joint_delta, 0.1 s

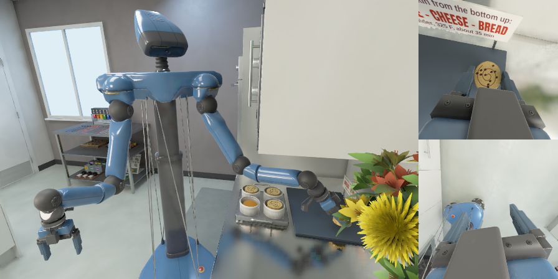R joints 29 15 102 1 -117 -29, 475 -425 45, 0 0 -100, 0 -100 0, 94. L joints 36 32 69 -20 -63 30, 607 671 71, 31 61 -73, 89 -46 0, 60. Torso joints 750. Base. Camera 1199 -26 663, -93 21 -30, 23 97 -2

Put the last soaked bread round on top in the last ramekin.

L482417658498423492499
